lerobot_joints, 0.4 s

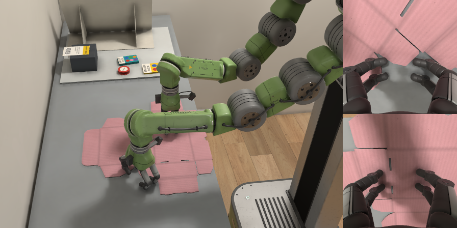R joints -18 19 14 77 125 141 53, 536 -52 17, 1 0 -100, 0 100 0, 70, tips 18 -43 145, 18 43 145, -18 44 146, -18 -44 146. L joints 1 43 4 47 149 111 90, 665 187 1, 6 -9 -99, -60 79 -10, 48, tips 18 32 131, 18 -32 131, -18 -32 131, -18 31 131. Torso joints 710. Base. Camera 668 1069 987, -9 -77 -63, -99 12 0
{"right_j1.pos": -17.7, "right_j2.pos": 19.1, "right_j3.pos": 14.4, "right_j4.pos": 76.7, "right_j5.pos": 124.9, "right_j6.pos": 141.5, "right_j7.pos": 52.6, "right_grip.pos": 56, "right_thumb_x.pos": 18.4, "right_thumb_y.pos": -43.3, "right_thumb_z.pos": 145.0, "right_index_x.pos": 18.4, "right_index_y.pos": 42.9, "right_index_z.pos": 145.4, "right_middle_x.pos": -18.4, "right_middle_y.pos": 43.8, "right_middle_z.pos": 145.5, "right_ring_x.pos": -18.4, "right_ring_y.pos": -43.6, "right_ring_z.pos": 145.5, "left_j1.pos": 1.0, "left_j2.pos": 43.4, "left_j3.pos": 3.6, "left_j4.pos": 47.1, "left_j5.pos": 149.1, "left_j6.pos": 110.6, "left_j7.pos": 90.3, "left_grip.pos": 38, "left_thumb_x.pos": 18.4, "left_thumb_y.pos": 31.9, "left_thumb_z.pos": 130.9, "left_index_x.pos": 18.4, "left_index_y.pos": -32.1, "left_index_z.pos": 130.8, "left_middle_x.pos": -18.4, "left_middle_y.pos": -32.2, "left_middle_z.pos": 131.0, "left_ring_x.pos": -18.4, "left_ring_y.pos": 31.3, "left_ring_z.pos": 130.5, "t1.pos": 710.1, "forward.pos": 0.0, "left.pos": 0.0, "turn_left.pos": 0.0}

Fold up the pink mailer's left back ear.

{"right_j1.pos": -17.6, "right_j2.pos": 19.3, "right_j3.pos": 13.3, "right_j4.pos": 76.3, "right_j5.pos": 126.2, "right_j6.pos": 140.0, "right_j7.pos": 53.6, "right_grip.pos": 57, "right_thumb_x.pos": 18.4, "right_thumb_y.pos": -43.6, "right_thumb_z.pos": 145.0, "right_index_x.pos": 18.4, "right_index_y.pos": 44.1, "right_index_z.pos": 146.2, "right_middle_x.pos": -18.4, "right_middle_y.pos": 43.9, "right_middle_z.pos": 145.5, "right_ring_x.pos": -18.4, "right_ring_y.pos": -39.2, "right_ring_z.pos": 146.0, "left_j1.pos": 0.4, "left_j2.pos": 42.9, "left_j3.pos": 4.6, "left_j4.pos": 48.0, "left_j5.pos": 147.9, "left_j6.pos": 112.7, "left_j7.pos": 90.1, "left_grip.pos": 38, "left_thumb_x.pos": 18.4, "left_thumb_y.pos": 31.8, "left_thumb_z.pos": 130.1, "left_index_x.pos": 18.4, "left_index_y.pos": -32.2, "left_index_z.pos": 130.8, "left_middle_x.pos": -18.4, "left_middle_y.pos": -32.6, "left_middle_z.pos": 130.9, "left_ring_x.pos": -18.4, "left_ring_y.pos": 31.6, "left_ring_z.pos": 130.5, "t1.pos": 709.5, "forward.pos": -0.1, "left.pos": 0.1, "turn_left.pos": 0.0}
